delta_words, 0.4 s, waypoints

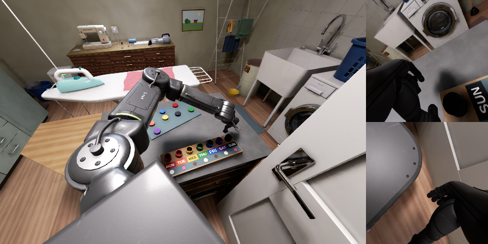R 167 1008 -281, -31 87 -39, 67 49 57, 81, tips 13 -10 103, 18 89 104, 3 90 105, -11 90 102, -24 88 86. L 253 511 423, 0 100 0, -79 0 -62, 30, tips 13 -11 91, 13 -69 91, 5 -37 62, -8 -34 55, -18 -33 49. Base. Head 48 47. Camera 1363, 0 73 68, 100 0 0

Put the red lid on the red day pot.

R right 0t500500500i500500500r500500500 L right 14 up 4 away 52 tipaway 0t500500500i500501500m500500500r500500500l500500499 B500500500
